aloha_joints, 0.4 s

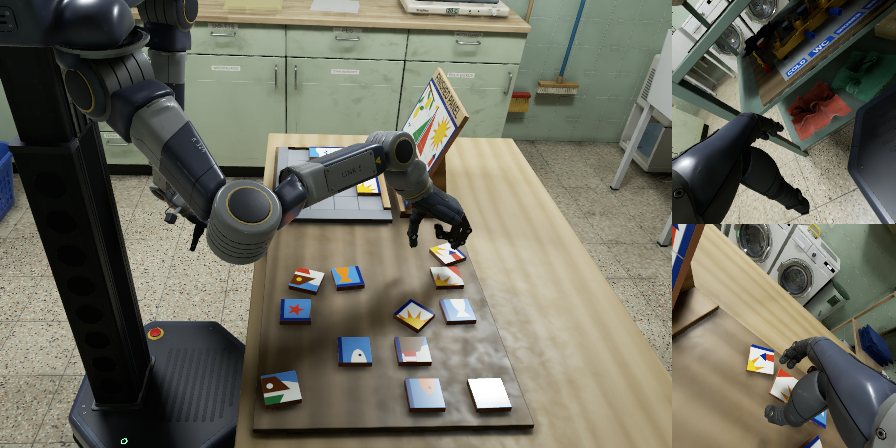R joints 37 66 -84 77 42 -60 41, 624 -172 899, 0 0 -100, 100 6 0, 63, tips 15 8 124, 24 86 126, 7 87 126, -10 41 66, -22 39 60. L joints 72 -15 31 50 52 -61 -139, 104 289 506, 0 0 -100, -100 0 0, 96, tips 15 12 123, 21 -106 124, 4 -106 125, -13 -107 122, -28 -104 102. Torso joints 604. Base. Camera 363 -1002 1541, 7 81 -59, 100 -5 5
[1.263, -0.256, 0.541, 0.869, 0.908, -1.057, -2.432, 1.00, 0.015, 0.012, 0.123, 0.021, -0.106, 0.124, 0.004, -0.106, 0.125, -0.013, -0.107, 0.122, -0.028, -0.104, 0.102, 0.653, 1.145, -1.459, 1.336, 0.732, -1.054, 0.708, 0.66, 0.015, 0.008, 0.124, 0.024, 0.086, 0.126, 0.007, 0.087, 0.126, -0.010, 0.041, 0.066, -0.022, 0.039, 0.060, 0.604, 0.000, 0.000, 0.000]

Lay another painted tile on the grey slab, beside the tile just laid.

[1.263, -0.256, 0.541, 0.870, 0.908, -1.058, -2.431, 1.00, 0.015, 0.012, 0.123, 0.021, -0.106, 0.124, 0.004, -0.106, 0.125, -0.013, -0.107, 0.122, -0.028, -0.104, 0.102, 0.658, 1.141, -1.443, 1.181, 0.800, -0.946, 0.561, 0.66, 0.015, 0.007, 0.124, 0.024, 0.086, 0.126, 0.007, 0.087, 0.126, -0.010, 0.041, 0.066, -0.022, 0.039, 0.060, 0.603, 0.000, 0.000, 0.000]
